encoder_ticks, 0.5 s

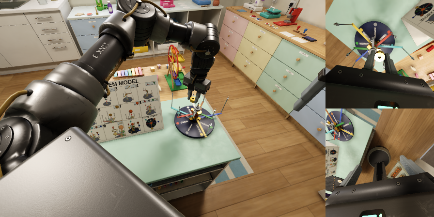R joints 156 10 -133 109 -41 52 -173, 441 -121 471, 0 0 -100, 0 -100 0, 110. L joints 104 21 -119 80 -69 17 145, 604 222 197, 0 0 -100, 7 100 0, 27. Torso joints 749. Base. Head 36 48. Camera 114 46 683, 54 39 -74, 59 -81 0
3820,2157,532,3291,1577,2643,85,110,3234,2283,699,2953,1260,2246,3695,27,749,0,0,2048,2458,2595

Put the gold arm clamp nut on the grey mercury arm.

3820,2157,532,3291,1577,2644,85,110,3207,2206,681,2823,1268,2282,3622,17,749,0,0,2048,2458,2595
